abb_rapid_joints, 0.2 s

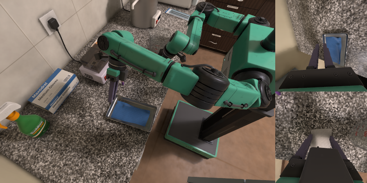R joints 89 16 -90 112 69 -90 90, 450 61 875, 34 4 -94, 10 -99 0, 62. L joints -52 144 45 57 -85 95 12, 531 376 987, 1 51 -86, 8 -86 -51, 14. Torso joints 652. Camera 323 575 1485, 22 -47 -86, -91 -42 0
T_ROB_R: MoveAbsJ [89.4,15.8,-90.2,111.7,68.9,-89.8,89.9], vmax, fine, tool0;
T_ROB_R: g_MoveTo 61.5;
T_ROB_L: MoveAbsJ [-51.7,143.8,45.2,57.4,-85.4,95.3,11.8], vmax, fine, tool0;
T_ROB_L: g_MoveTo 13.8;
Set_torso [652.3];

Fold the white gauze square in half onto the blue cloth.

T_ROB_R: MoveAbsJ [89.0,14.7,-90.6,110.6,68.7,-89.6,90.2], vmax, fine, tool0;
T_ROB_R: g_MoveTo 53.5;
T_ROB_L: MoveAbsJ [-51.9,143.9,45.2,57.0,-85.4,95.3,11.6], vmax, fine, tool0;
